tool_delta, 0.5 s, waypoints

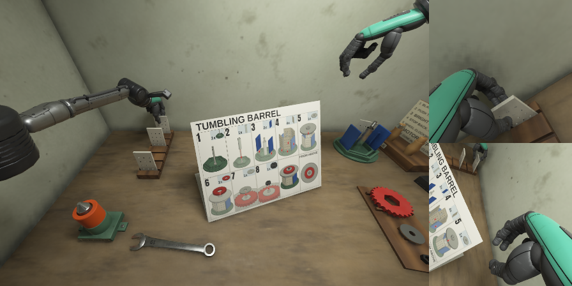R 382 138 453, -2 100 1, -81 -2 58, 21, tips 14 29 124, 23 65 125, 7 65 125, -10 40 66, -21 39 59. L -244 387 618, 0 99 10, -1 10 -99, 21, tips 15 -29 125, 24 -65 125, 6 -65 125, -10 -40 66, -22 -39 59. Base. Head 0 36. Camera 498, 0 65 76, 100 0 0

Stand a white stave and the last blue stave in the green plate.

R500500500500500500499t500500500i500500499m500500500r500500499l500500500 L500500500500500500486t500492500i500507500m500507500r500500500l500499500 B500500500
